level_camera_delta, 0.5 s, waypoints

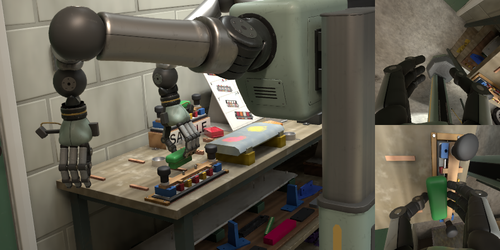R -49 488 1603, 15 98 -10, 83 -18 -53, 34, tips 0 -26 144, 23 26 146, 0 26 146, -23 26 146. L -282 428 1250, 1 100 2, 13 -2 99, 50, tips 0 34 145, 23 -33 147, 0 -34 147, -23 -33 147. Base. Camera 585, -2 25 97, 100 6 0

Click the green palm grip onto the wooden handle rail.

R555481421500508500485t500529488i500484495m500484495r500484495 L500500500500500500501t500500500i500499500m500500500r500500500 B500500500
